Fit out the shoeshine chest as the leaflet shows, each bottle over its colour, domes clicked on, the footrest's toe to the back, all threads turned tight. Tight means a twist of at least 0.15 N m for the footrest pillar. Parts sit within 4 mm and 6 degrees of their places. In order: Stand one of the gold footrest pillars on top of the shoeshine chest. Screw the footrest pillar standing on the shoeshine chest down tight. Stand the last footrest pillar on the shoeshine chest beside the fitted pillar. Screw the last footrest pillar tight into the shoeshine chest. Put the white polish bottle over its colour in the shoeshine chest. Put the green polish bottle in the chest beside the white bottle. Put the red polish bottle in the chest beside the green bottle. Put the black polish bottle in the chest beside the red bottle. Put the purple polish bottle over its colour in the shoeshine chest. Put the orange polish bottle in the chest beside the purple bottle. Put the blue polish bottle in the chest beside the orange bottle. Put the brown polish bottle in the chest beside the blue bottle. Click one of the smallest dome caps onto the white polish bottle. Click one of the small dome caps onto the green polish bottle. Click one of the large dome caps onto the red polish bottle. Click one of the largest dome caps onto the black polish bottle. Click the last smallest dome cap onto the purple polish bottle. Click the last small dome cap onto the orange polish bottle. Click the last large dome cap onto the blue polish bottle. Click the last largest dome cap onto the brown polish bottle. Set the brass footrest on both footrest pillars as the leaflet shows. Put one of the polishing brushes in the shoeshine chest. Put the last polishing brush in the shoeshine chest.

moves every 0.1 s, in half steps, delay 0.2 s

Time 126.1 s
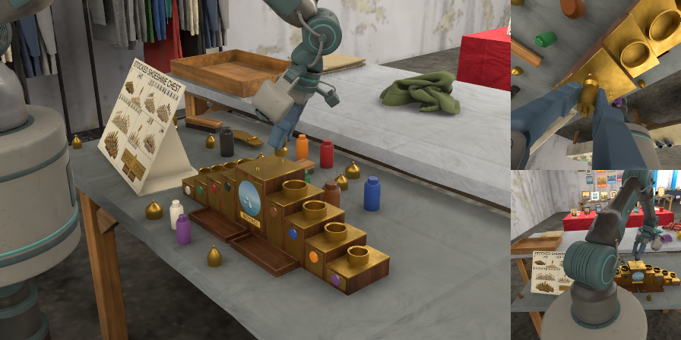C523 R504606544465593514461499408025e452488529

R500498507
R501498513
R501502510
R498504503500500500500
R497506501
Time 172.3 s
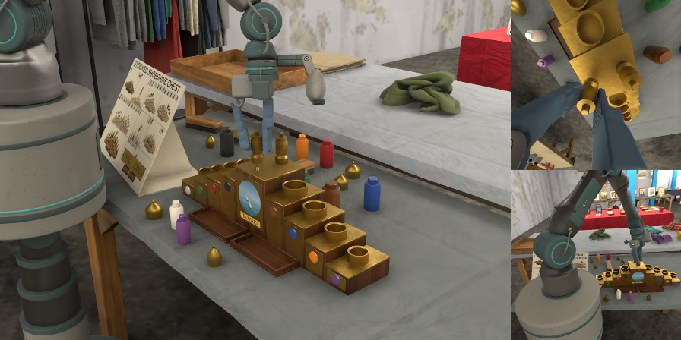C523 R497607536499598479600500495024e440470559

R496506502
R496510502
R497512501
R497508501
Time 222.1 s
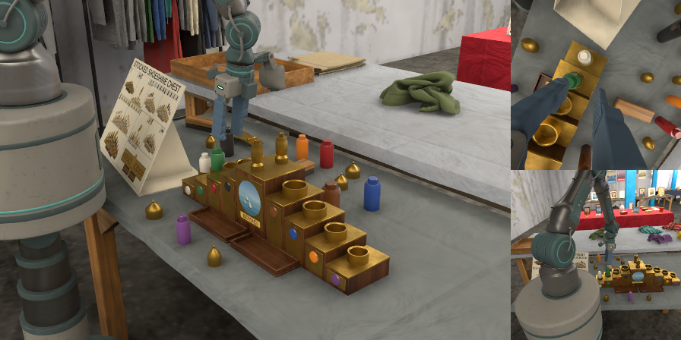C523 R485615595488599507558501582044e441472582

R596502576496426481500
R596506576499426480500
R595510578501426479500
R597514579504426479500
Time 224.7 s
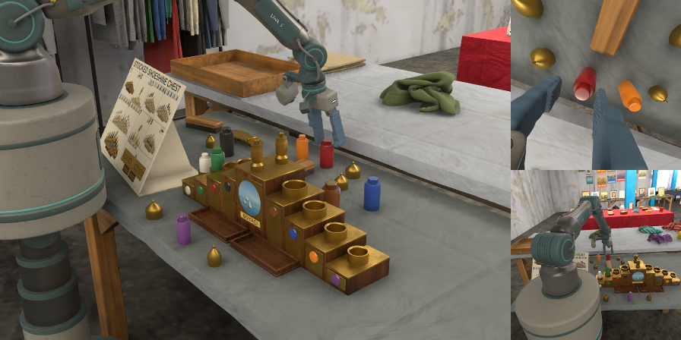C523 R539643636514598514429500570055e461518603

R502514497
R502504497
hold
hold
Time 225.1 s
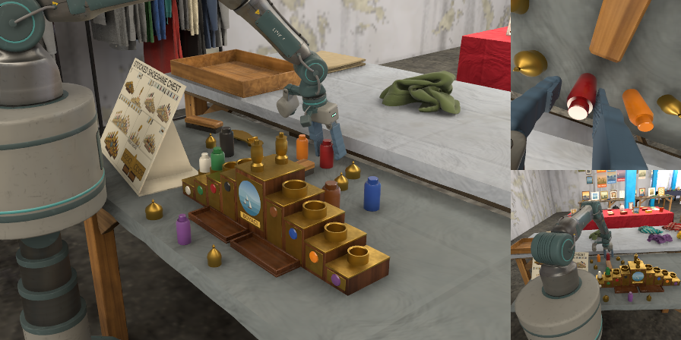C523 R539648636515598514429500570055e462522603

R497496501500500500460
R497496501500500500460
R497498501500500500460
R498498499500500500460
R498498499500500500490
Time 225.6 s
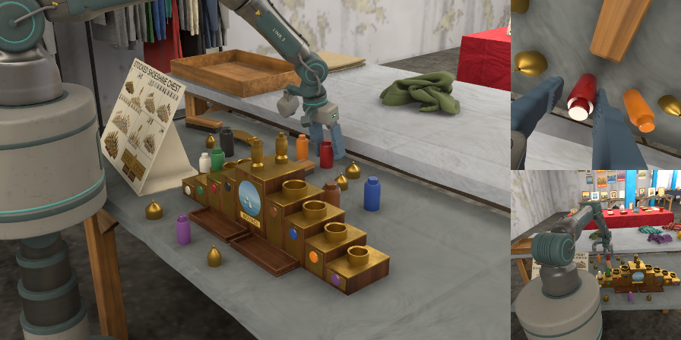C523 R539648636514598514429500570037e462522603

R498498499501500498490
R497498501499500497490
hold
R497498501
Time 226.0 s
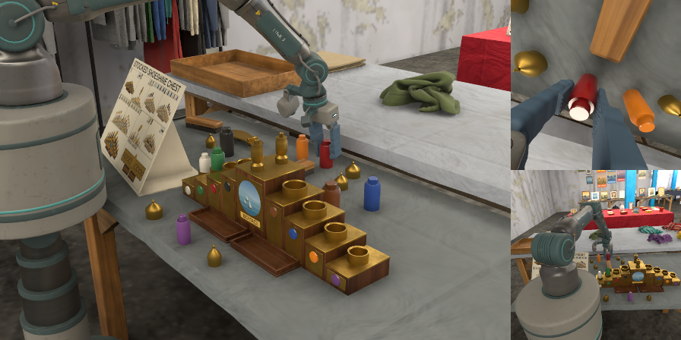C523 R539648636515598515429500570036e461522603

hold
hold
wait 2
R497476498
R492452495500498500500
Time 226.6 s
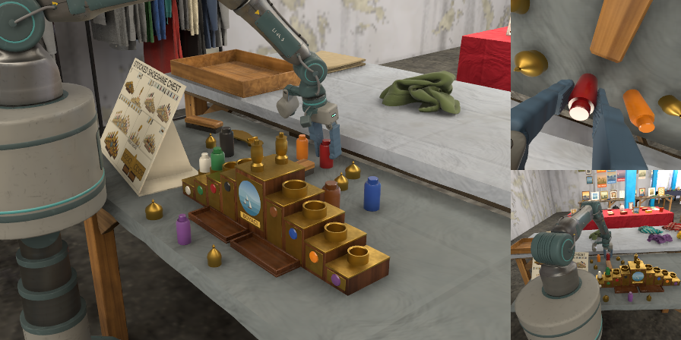C523 R539648636515598514429501570036e461522603

R478430479500486500500
R460424458499474502500
R442424439501464503500
R430432427501456503500
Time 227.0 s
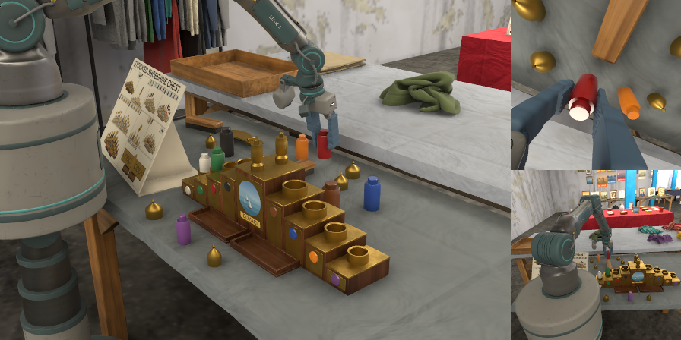C523 R535636631514598516423501563036e459508600

R423442420499450502500
R420448418499448502500
R416452416499448502500
R416456413499448502500
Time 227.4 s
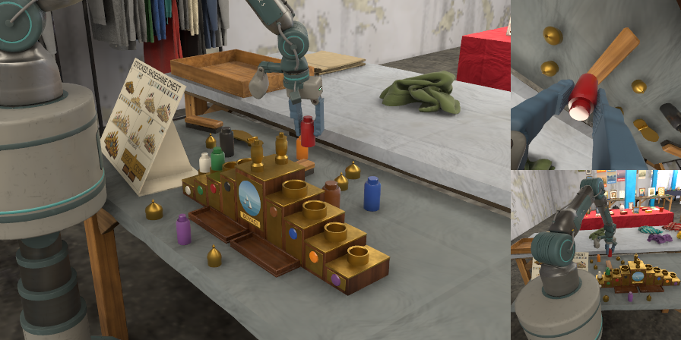C523 R519624616508598520406501533036e453489589

R416460413499448502500
R414464412498446503500
R414468412498446503500
R413472409499446502500
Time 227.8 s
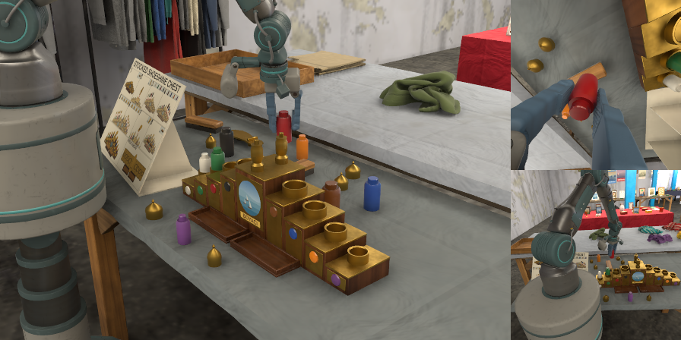C523 R502616597500598521400501496036e445476578

R412478408499444502500
R413486409499446502500
R425500421496452502500
R438512437496462502500
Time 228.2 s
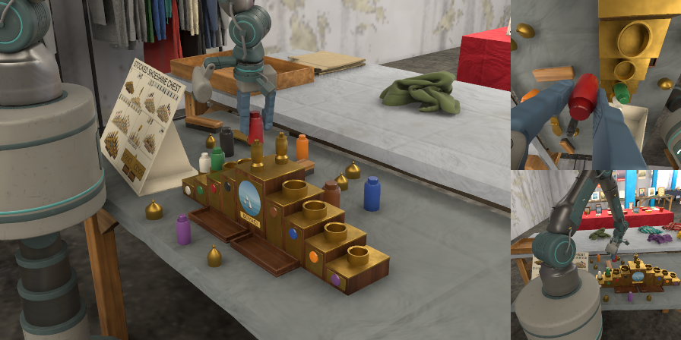C523 R484611579492598520409501458036e438468568

R459524460499474502500
R476530478499486502500
R489522491497494501500
R497506498498498499500
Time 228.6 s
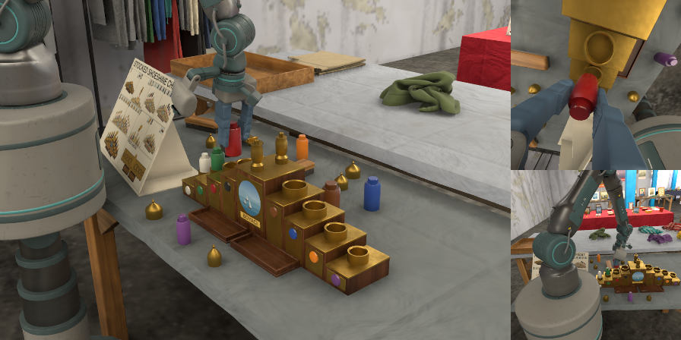C523 R475616569487598517420500440036e439469563

R497496501
hold
hold
hold
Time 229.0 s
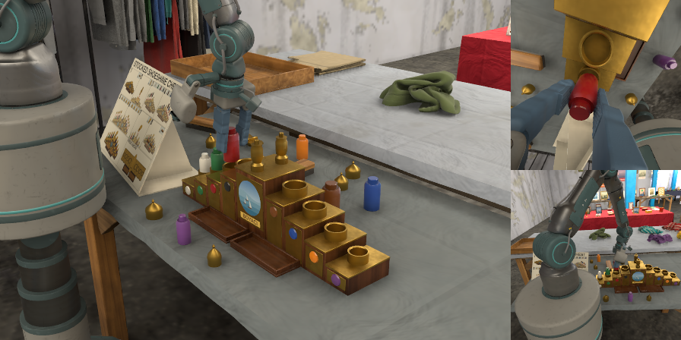C523 R474617569487598516420499440036e440470563

hold
R496498502
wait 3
R500504500
R503512499
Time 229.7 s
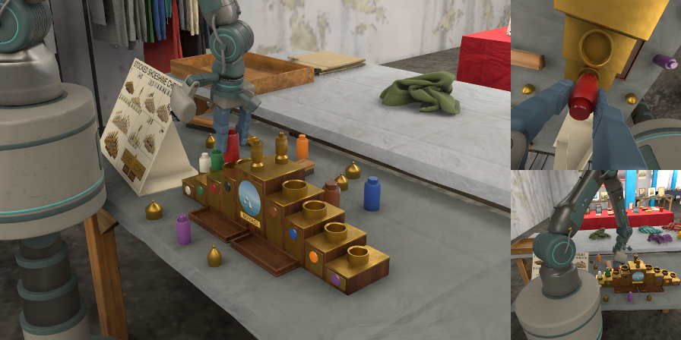C523 R474617569487598516420499440036e440470563

R502524501
R499528502500500500500
R497528501
R498522499
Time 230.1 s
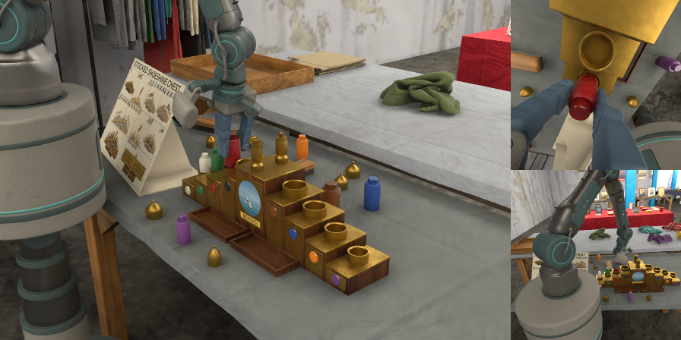C523 R475622569486598516420499440036e443473563

R497512501
hold
hold
R497500501500500500512
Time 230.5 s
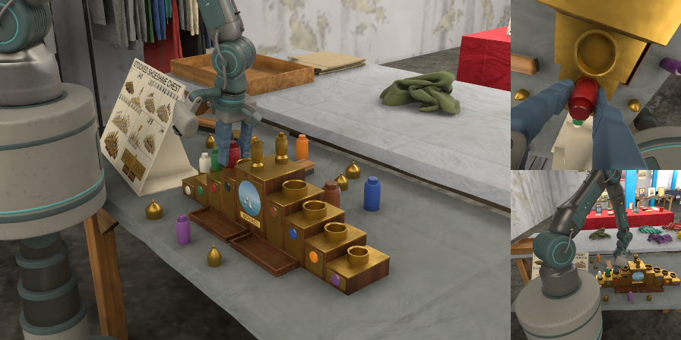C523 R475625569487598516420499440036e445476562

hold
hold
hold
hold
hold
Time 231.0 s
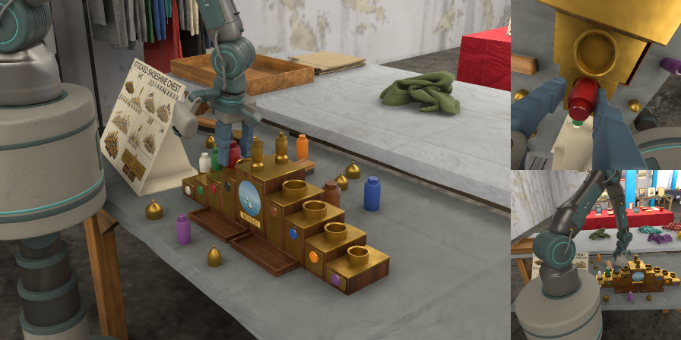C523 R475626569487598516420499440048e445476562

R497494501
R496490500
R494472498
R496444500
R503422514500496500500
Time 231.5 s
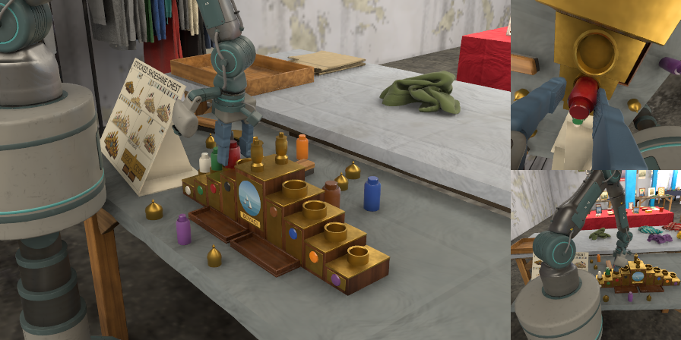C523 R474623569487598516420499440048e444474562

R514414537500492500500
R525430568500486500500
R530458598500478500500
R526482619500474500510
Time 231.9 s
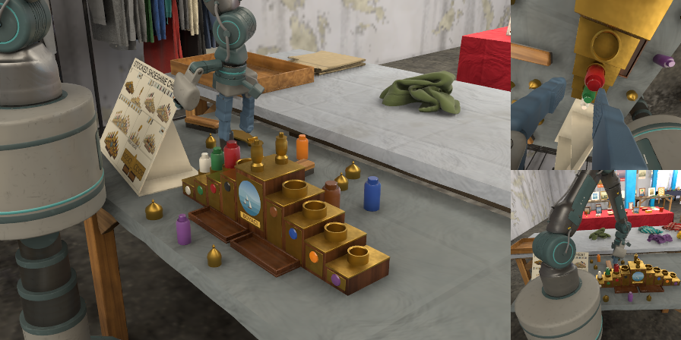C523 R477608576487598515424500435048e435465568

R521492627500472500500
R509496627501472498500
R499500628501472498500
R490504627503472499500
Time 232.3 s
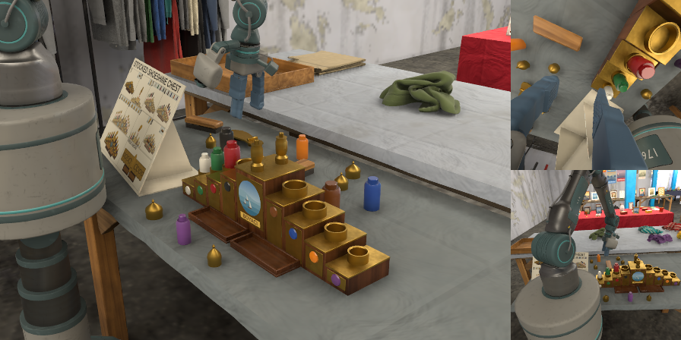C523 R483605601484598511438499422058e436467583

R483510627503472499500
R475518624503472499500
R466526620503472499500
R458538613502474501500
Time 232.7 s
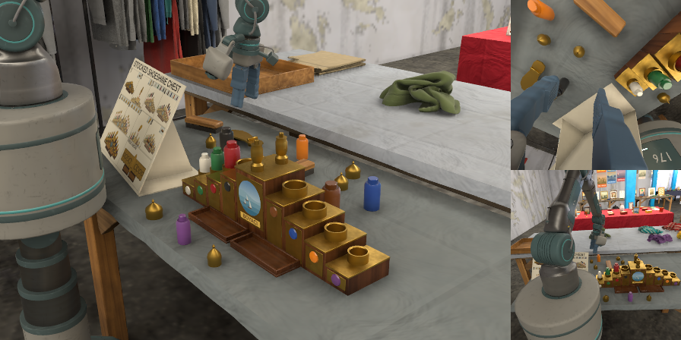C523 R480607627482598508455499411058e436471599

R452552605503476502500
R455564585504480500500
R464570560503486499500
R476566534503492499500
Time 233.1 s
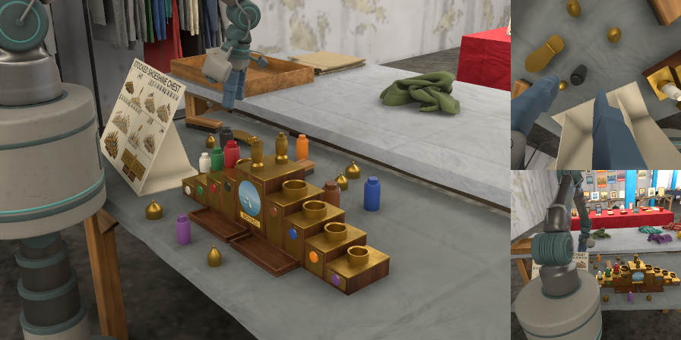C523 R472618649480598505472499404058e436480614

R486556515
R493536503
R497516501
R498502499
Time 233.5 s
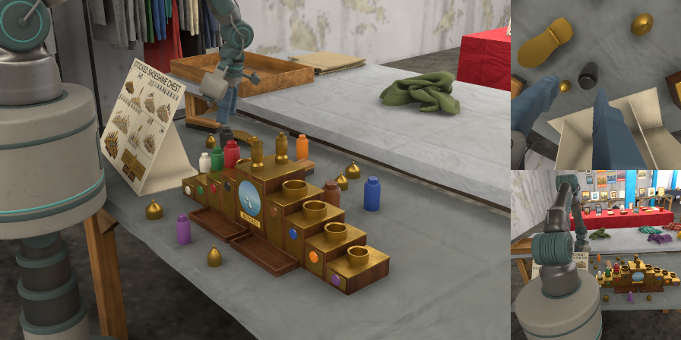C523 R469630654480598505475500403058e438488620

hold
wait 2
R499498497
R500498496
hold
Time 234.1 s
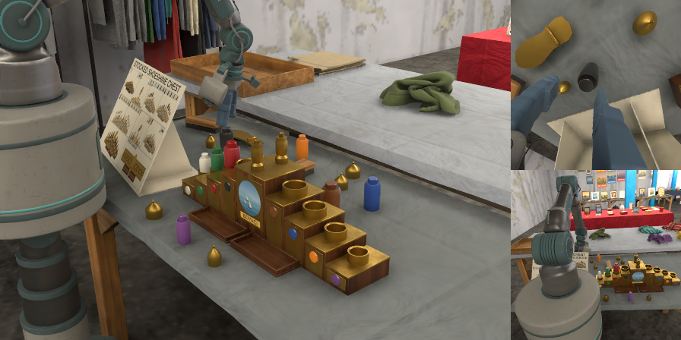C523 R469630654480598505475500403058e438488621

hold
hold
R496532495
R495564492
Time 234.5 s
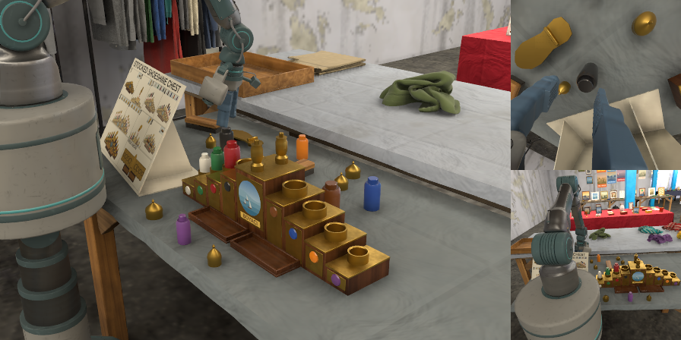C523 R469630654480598505475500403058e438488620

R496572495
R499554502
R498534503
R499516502
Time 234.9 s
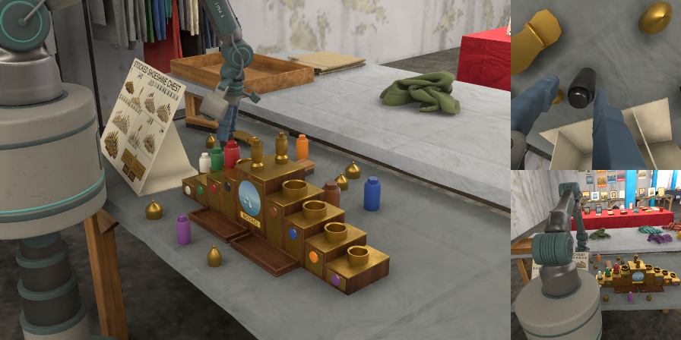C523 R468644653480598505475500403058e443498623

R500504500
hold
R498498499
R498498499500500500460
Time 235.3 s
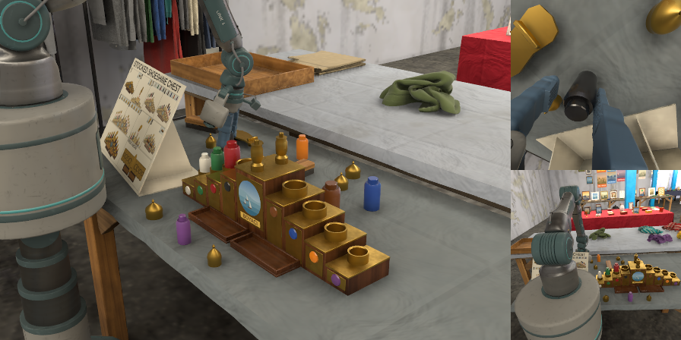C523 R468646654480598505475500403058e443500624

R498498499500500500460
R499498497500500500460
R499498497500500500460
R498496499500500500490
R498496499501500498490
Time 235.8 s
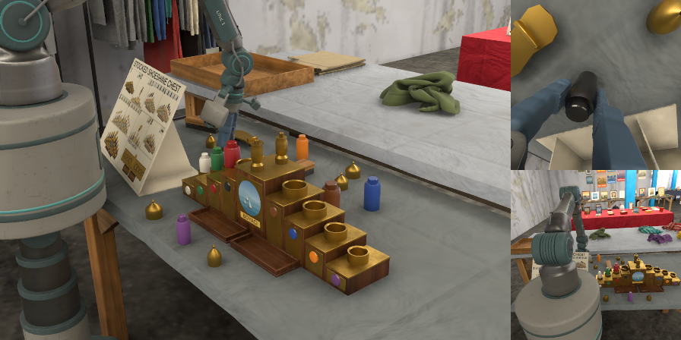C523 R468646654480598505475500403040e443500624

R498496499501500498490
hold
hold
hold
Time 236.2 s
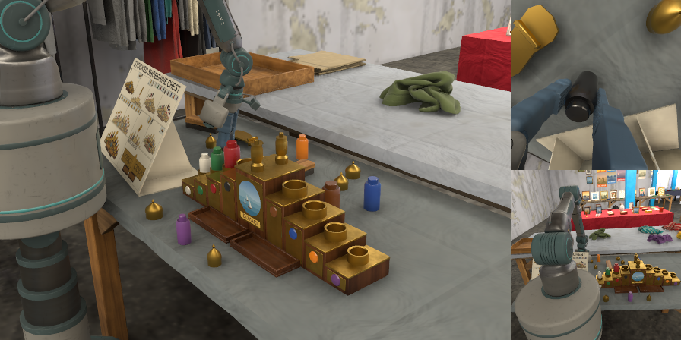C523 R468646654480598505475500403040e443500624

R499498497
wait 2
R502476494
R508454488500502500500
R523438465500508500500
R537434438499512502500
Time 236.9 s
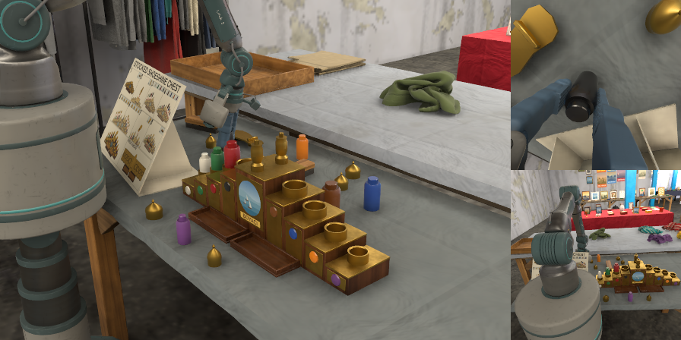C523 R469643653481598506475501403040e442496622

R547432416501516503500
R548432407500520500500
R543434399500520500500
R539434399500520500500
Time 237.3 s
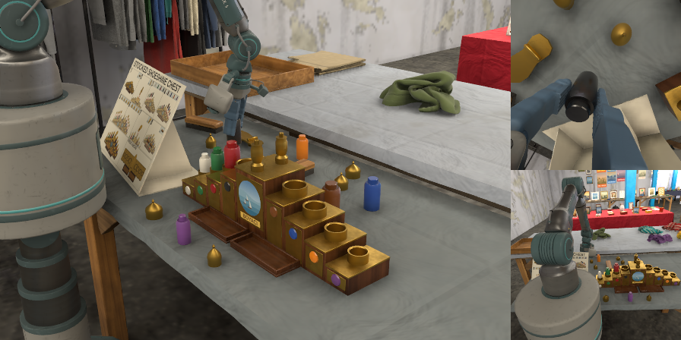C523 R477630640480598508466501406040e444486609

R535436394499520502500
R529438392497522501500
R523440389497522501500
R519442389497522501500
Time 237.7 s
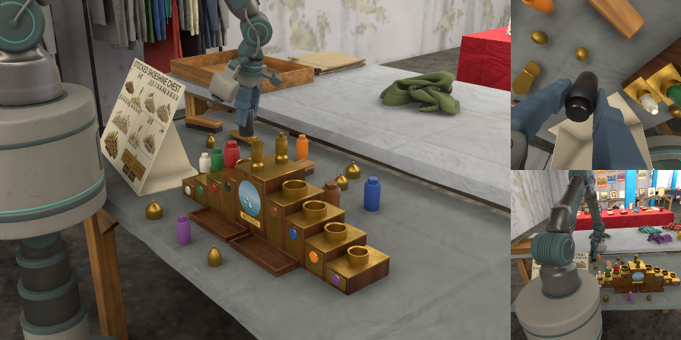C523 R485617618482598511452501412040e443476592

R513446387499522502500
R507450386500522500500
R502454382498522499500
R496460381497522501500
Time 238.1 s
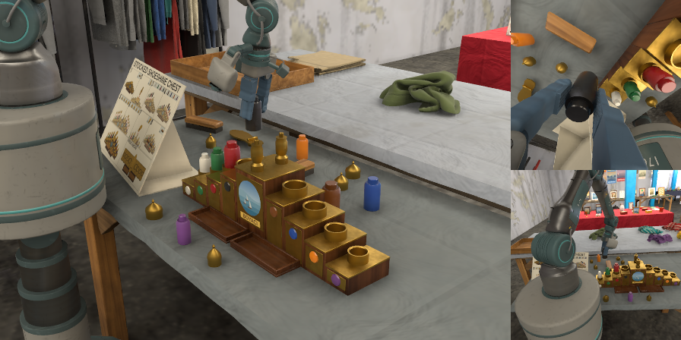C523 R488606595483598514438501422040e439468577

R489474379499522502500
R483490382499522502500
R479516403497518501500
R479536429497514501500
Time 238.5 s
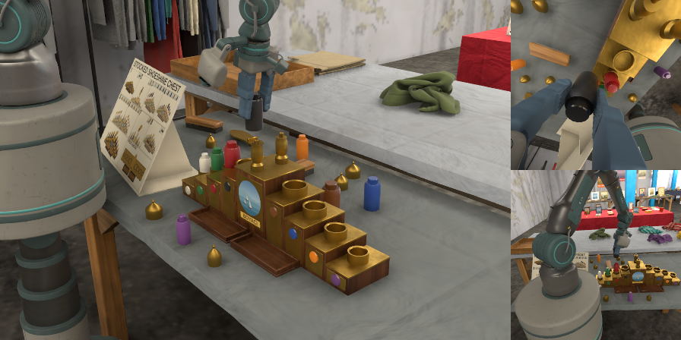C523 R487599569485597517426501433040e434465563

R487546461
R492542483
R495524497498500499500
hold
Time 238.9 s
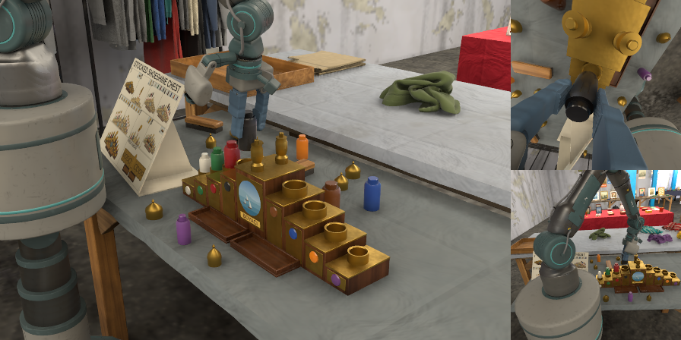C523 R484607556486597517420499439040e438469556

R497498501
hold
hold
R499504502
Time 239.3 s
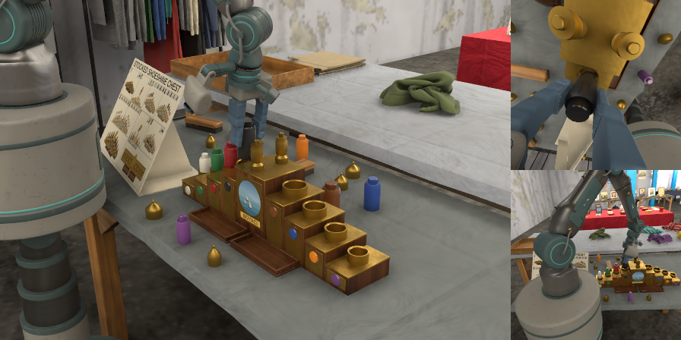C523 R483609556486598517420499439040e438469556

R498514503501500498500
R498524503
R496528502
R497526501
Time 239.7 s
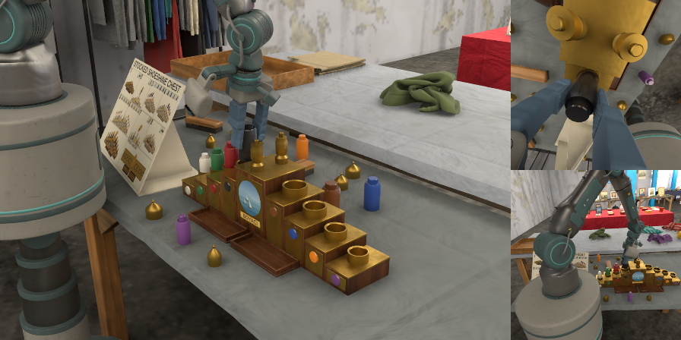C523 R484612556487598517420500439040e440471556

R497522501
R497512501
hold
R499498502498502499500
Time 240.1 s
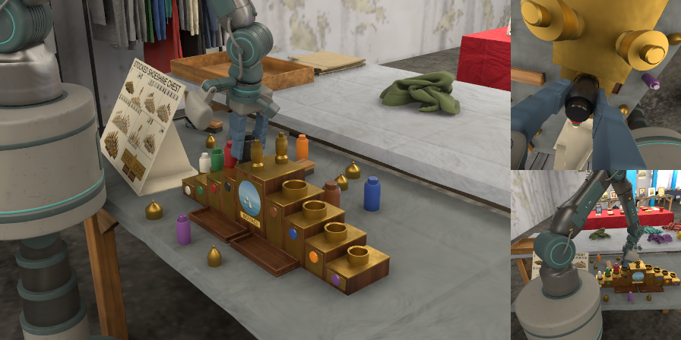C523 R484618557487598517420500439040e443474555

hold
hold
R497500501500500500512
hold
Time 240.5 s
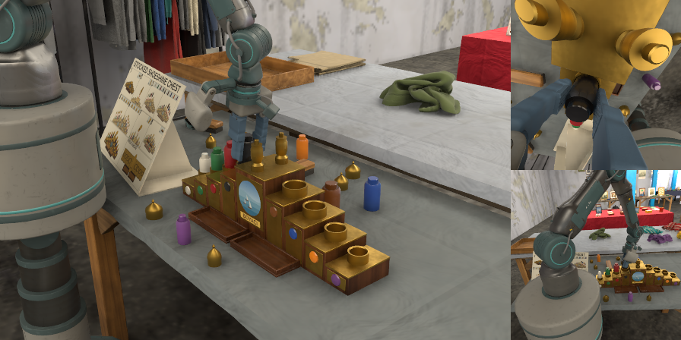C523 R484618557487598517420500440040e443474556

hold
hold
hold
R496494500
